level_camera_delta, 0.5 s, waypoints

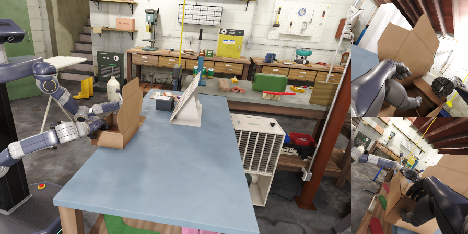R -335 505 964, 12 81 57, 24 -58 77, 39, tips 15 20 124, 21 73 125, 4 73 125, -12 74 121, -27 76 109. L -262 481 1166, -27 13 -95, -87 39 30, 59, tips 20 -12 125, 21 -86 125, 4 -86 125, -12 -88 121, -22 -92 108. Base. Camera 575, 3 38 92, 100 -7 0

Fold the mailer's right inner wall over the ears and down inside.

R498510506474496525499t501501500i500500500m500499500r500500500l500500500 L500508498500500502504t495504499i500501500m500501500r500502500l495503501 B500500500
